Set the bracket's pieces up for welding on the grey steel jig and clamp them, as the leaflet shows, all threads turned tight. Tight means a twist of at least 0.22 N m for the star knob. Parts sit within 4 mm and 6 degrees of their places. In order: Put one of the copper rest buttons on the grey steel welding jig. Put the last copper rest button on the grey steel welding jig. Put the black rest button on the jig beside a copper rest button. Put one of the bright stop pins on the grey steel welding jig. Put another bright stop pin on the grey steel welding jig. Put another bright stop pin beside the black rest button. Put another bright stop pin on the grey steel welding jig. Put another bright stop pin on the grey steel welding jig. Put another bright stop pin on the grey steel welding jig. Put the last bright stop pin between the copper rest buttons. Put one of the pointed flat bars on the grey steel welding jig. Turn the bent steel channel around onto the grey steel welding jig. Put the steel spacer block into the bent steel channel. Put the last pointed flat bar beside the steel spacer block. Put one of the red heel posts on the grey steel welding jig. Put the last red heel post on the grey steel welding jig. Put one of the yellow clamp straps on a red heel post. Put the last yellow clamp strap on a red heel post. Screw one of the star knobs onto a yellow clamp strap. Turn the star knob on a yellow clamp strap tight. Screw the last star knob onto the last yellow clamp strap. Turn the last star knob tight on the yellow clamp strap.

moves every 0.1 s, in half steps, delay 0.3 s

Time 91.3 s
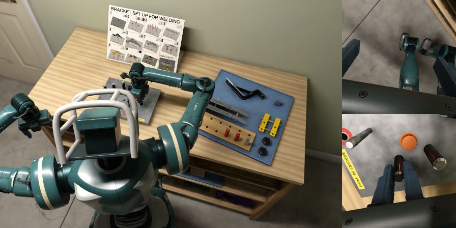C557 R467785454500600499527501596015e539732433 L368764395500600499595501530110e323719336

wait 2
R502480499
R506460498
R524442491500502500500
R548440480500504500503
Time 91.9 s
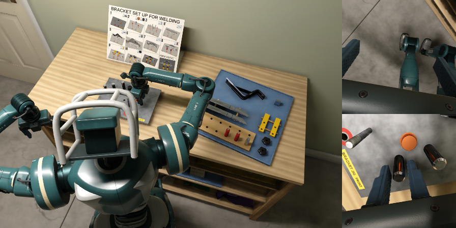C557 R467785454500600499527501596025e539732433 L368764395500600499595501530110e323719336

R582460466500504500500
R608484455498504499500
R619498451498504499500
R621504449500506500500
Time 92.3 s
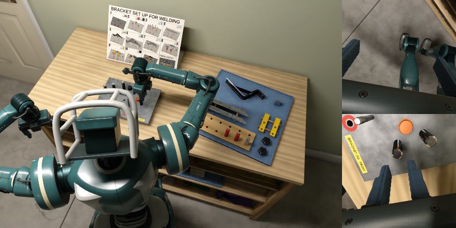C557 R472774452500600500529500596025e544728431 L368764395500600499595501530110e323719336

R621506449500506500500
R622504448498506499500
R621504449498506499500
R621506449499504498500
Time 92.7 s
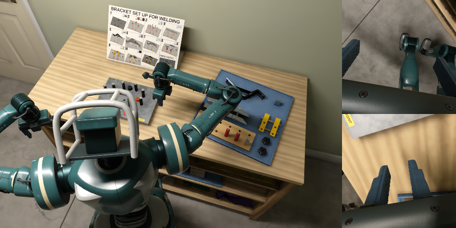C557 R497772441500600500532500595028e566727415 L368764395500600499595500530110e323719336

R621506449500504500500
R622504448500506500500e530488350
R622504448499506498500e513496357
R621504449499506498500
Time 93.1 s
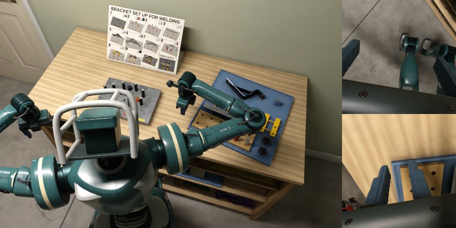C557 R523773430500600500536500593028e583725386 L368764395500600499595500530110e323719336

R621504449498506499500
R622504448498506499500
R621504451499504498500e477504411
R619504451499504498500
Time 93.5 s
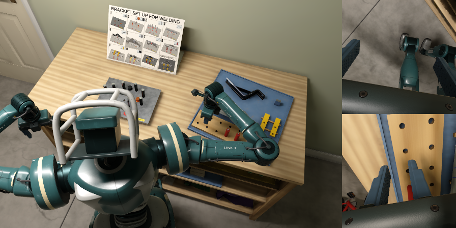C557 R549774418500600500540500592028e587723354 L368764395500600499595501530110e323719336

R617506450500506500500
R608510455500506500500
R576528468e490506478
R541546484e497516490
